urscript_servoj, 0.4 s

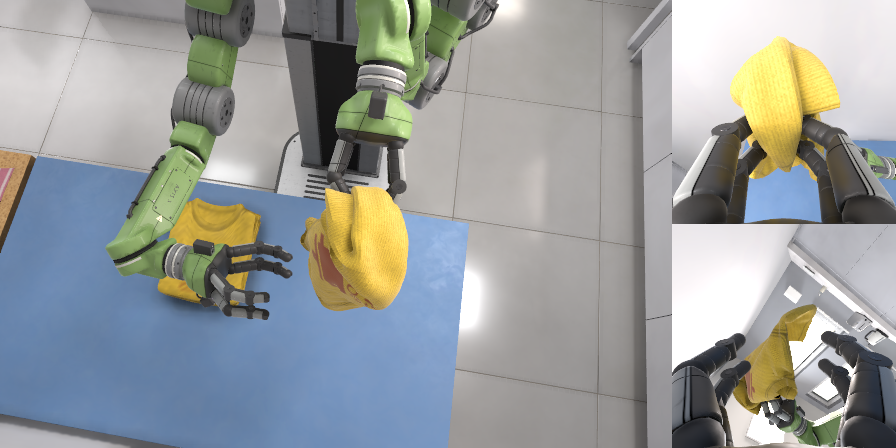R joints 7 1 45 55 132 -111 -169, 556 -8 1187, 9 99 10, -80 13 -59, 84, tips 18 -50 146, 18 50 147, -18 50 147, -18 -50 147. L joints -26 -36 94 105 117 117 -122, 486 116 1400, 94 0 -35, -1 -100 0, 4, tips 18 6 147, 18 -14 148, -18 -10 147, -18 10 147. Torso joints 813. Base. Camera 689 125 2000, -30 -6 -95, -17 99 -1
servoj([0.1303, 0.0137, 0.7902, 0.9626, 2.3084, -1.9405, -2.9511]) # right
rq_move(85) # right
set_thumb([0.018, -0.050, 0.146]) # right
set_index([0.018, 0.050, 0.147]) # right
set_middle([-0.018, 0.050, 0.147]) # right
set_ring([-0.018, -0.050, 0.147]) # right
servoj([-0.4476, -0.6238, 1.6470, 1.8314, 2.0426, 2.0402, -2.1372]) # left
rq_move(247) # left
set_thumb([0.018, 0.006, 0.147]) # left
set_index([0.018, -0.014, 0.148]) # left
set_middle([-0.018, -0.010, 0.147]) # left
set_ring([-0.018, 0.010, 0.147]) # left
set_torso([0.813])
set_base([0.000, 0.000, 0.0000])

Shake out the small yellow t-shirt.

servoj([0.1294, 0.0116, 0.7913, 0.9646, 2.3034, -1.9344, -2.9522]) # right
rq_move(84) # right
set_thumb([0.018, -0.051, 0.147]) # right
servoj([-0.4473, -0.6235, 1.6458, 1.8324, 2.0435, 2.0389, -2.1365]) # left
rq_move(255) # left
set_thumb([0.018, -0.021, 0.132]) # left
set_index([0.018, 0.023, 0.126]) # left
set_middle([-0.018, 0.025, 0.125]) # left
set_ring([-0.018, -0.025, 0.125]) # left
